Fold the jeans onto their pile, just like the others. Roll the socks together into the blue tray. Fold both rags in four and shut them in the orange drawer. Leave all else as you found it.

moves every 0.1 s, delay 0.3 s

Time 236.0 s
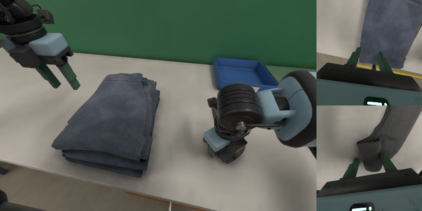C544 R551596305522597510588475541062e611531275 L438552328504600508599497486050e376529287 E510545

R504501502500500500497
R505500502
R505500502500500500497
R504499502
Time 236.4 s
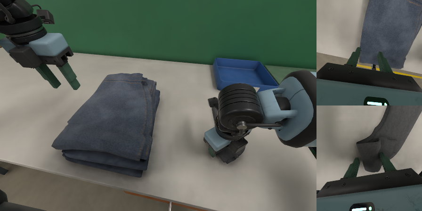C544 R552596305522597510588476541057e612531274 L438552328504600508599497486050e376529287 E510545

R503499502500500500497
R503499502
R503499501500500499497e501497500
R504499501e502496498
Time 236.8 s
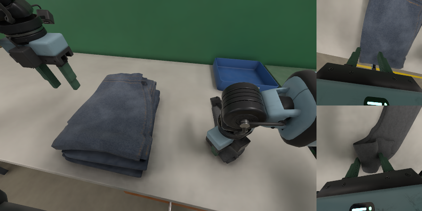C544 R554596306522597510588476541051e613531273 L438552328504600508599497486050e376528287 E510545

R504500502501500500497e502498498
R503500502
R503500501500500500497
R503499501
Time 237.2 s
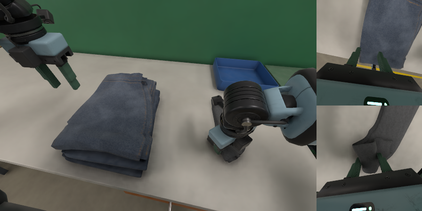C544 R555596307522597510588475541045e614530272 L438552328504600508599497486050e376528287 E510545

R502499501500500500497
hold
R500500500500500500497
hold
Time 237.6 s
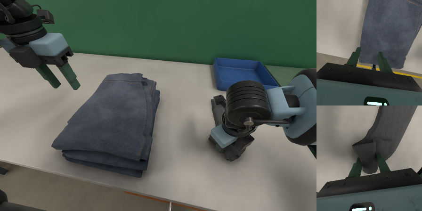C544 R556596307522597510588476541039e615530272 L438552328504600508599497486050e376528287 E510545

R500500500500500500497
hold
R500500500500500500497
hold
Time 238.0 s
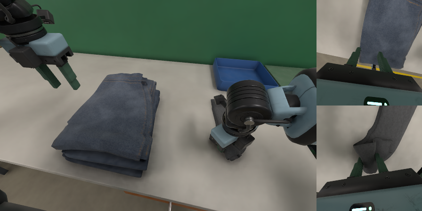C544 R556596307522597510588476541033e615530272 L438552328504600508599497486050e376528287 E510545

R500500500500500500497
hold
R500501500500500500497
hold
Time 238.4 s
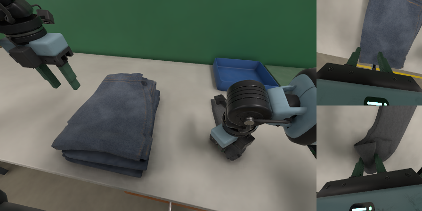C544 R556596307522597510588476541027e615530272 L438552328504600508599497486050e376528287 E510545

R500500500500500500497
hold
R500500500500500500497
hold
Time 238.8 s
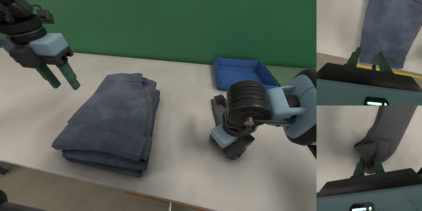C544 R556596307522597510588476541021e615530272 L438552328504600508599497486050e376528287 E510545

R500500500500500500497
hold
R500500500500500500497
hold
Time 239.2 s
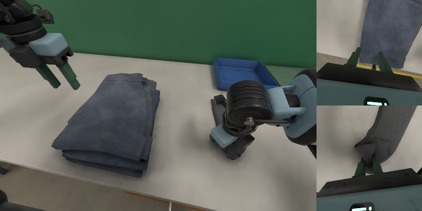C544 R556596307522597510588476541016e615530272 L438552328504600508599497486050e376528287 E510545

R500501500500500500497
hold
R500500500500500500497
R500500500
R500500500500500500497
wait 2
R502497501498494503500
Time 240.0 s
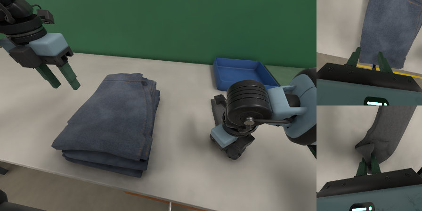C544 R556596308522597511588475540012e615530272 L438552328504600508599497486050e376528287 E510545

R504494502496489506500
R505493503495487507497
R504494503495486507500
R503495504495486507500
R503495504495487507500
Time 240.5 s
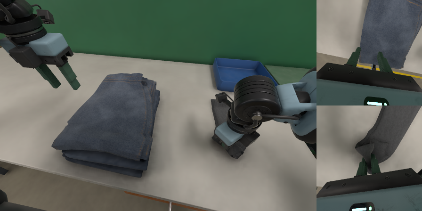C544 R558594308514599508583484553011e618530269 L438552328504600508599497486050e376529287 E510545

R504496504496487506500
R503498504495487506500
R503499504493487507500
R503500504491487507500
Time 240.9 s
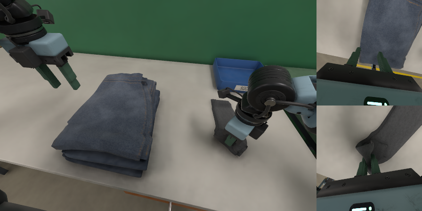C544 R559591310504600503572495569011e622532265 L438552328504600508599497486050e376528287 E510545

R503500503490488506500
R502500503490488505500
R502500504490487505500e493503508
R503500505490487506500e491501509
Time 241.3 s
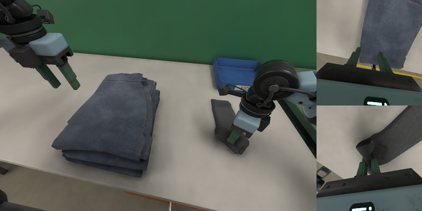C544 R560591311495599490558511581011e622534266 L438552328504600508599497486050e376528287 E510545

R503500505490488506500e490503510
R503501506490488506500
R503504505489487505500
R502500506491488505500
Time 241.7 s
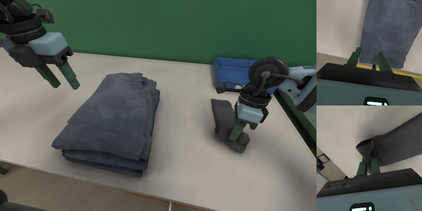C544 R561591313490596474540528587011e618536270 L438553328504600508599497486050e376529287 E510545

R501501503494493504500
hold
R500500500500499500500
hold
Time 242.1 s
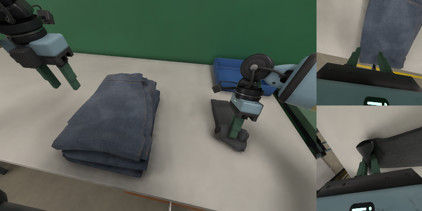C544 R562592315489591459524542587011e613539274 L438553328504600508599497486050e376529287 E510545

R500500501501500499507
R502500505504500499500
R503499508507499498525
R503498510508498498500
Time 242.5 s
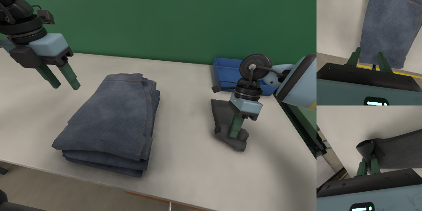C544 R562592315489591459524542588011e613538274 L438553328504600508599497486050e376529287 E510545

R503498511508498498522
R503499512508498498500
R503499513508498498509
R503498514508498498500
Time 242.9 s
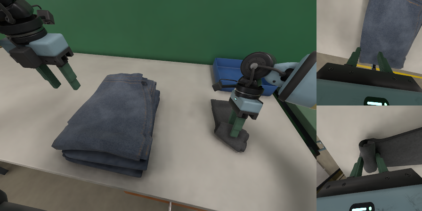C544 R563591319492595469523532592051e614537274 L438553328504600508599497486050e376529287 E510545

R503498516507498498505
R503499517506498499500
R503499517506498499505
R503498514506498499500
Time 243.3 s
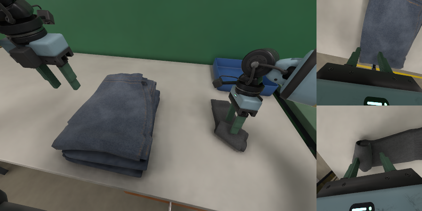C544 R565590326496598480521520596065e613536274 L438553328504600508599497486050e376529287 E510545

R502496510507498499500
R501490506508499498500
R500483502509500498500
R500479499510500498500
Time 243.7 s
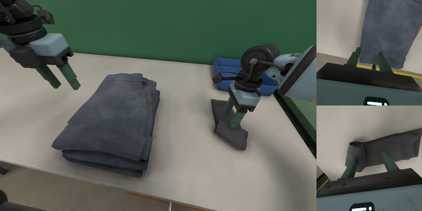C544 R566589331498599489518511598070e612535274 L438553328504600508599497486050e376529287 E510545

R499481497511500498500
R499488494509502498500
R499494491507504498500
R499498488507506498500e510494489
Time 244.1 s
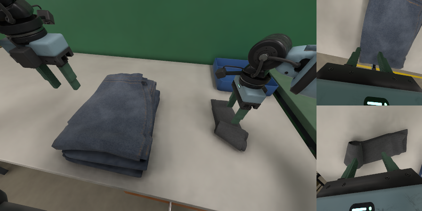C544 R566582331501600504518496598070e616531271 L438553328504600508599497486050e376529287 E510545

R498498485507506498500e510492488
R498498480507506498500
R498499477507506498500
R498498475507506498500
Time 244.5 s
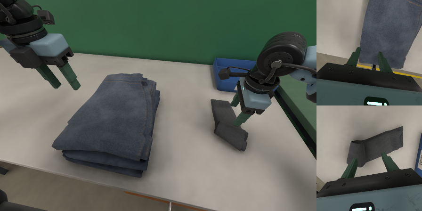C544 R565580326505599515525484596070e620528266 L438553328504600508599497486050e376529287 E510545

R497499475506505498500
R498499483504503499500
hold
hold
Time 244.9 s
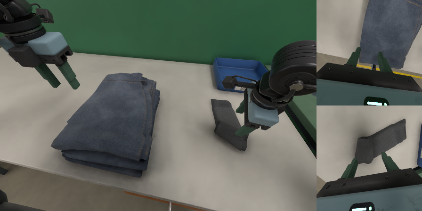C544 R564579316509596525532473591070e625527261 L438552328504600508599497486050e376528287 E510545

hold
R499511502499507500500
R499521503498514501500
R499524503497516501500
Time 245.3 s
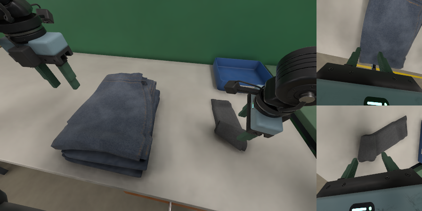C544 R564579314510596526533472590070e625527260 L438552328504600508599497486050e376528287 E510545

R499520502498515501500
R499517501499509500500
R500515500
R500514500
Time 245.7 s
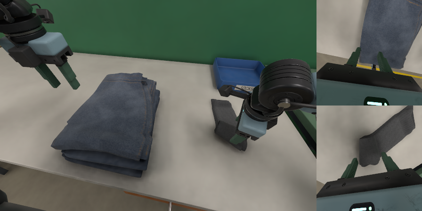C544 R564588316513597521552475582070e623531264 L438552328504600508599497486050e376528287 E510545

R500513500500500500500e501503500
R500511499
R500507500
R500505500
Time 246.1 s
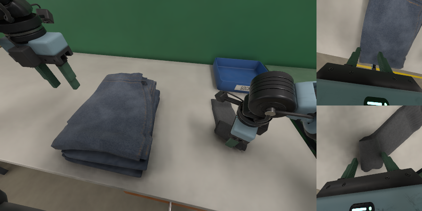C544 R564594316514597520554476581070e622533265 L438552328504600508599497486050e376528287 E510545

R500502500
hold
hold
R501502501500500500497
R502502503
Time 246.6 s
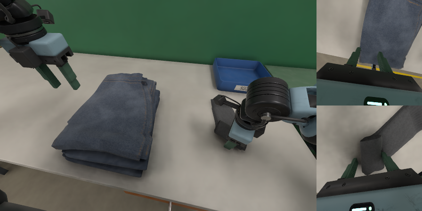C544 R564596316514597520554476581069e622534265 L438552328504600508599497486050e376528287 E510545

R503501504501500500497
R503501505
R503500504500501500497
R503500504
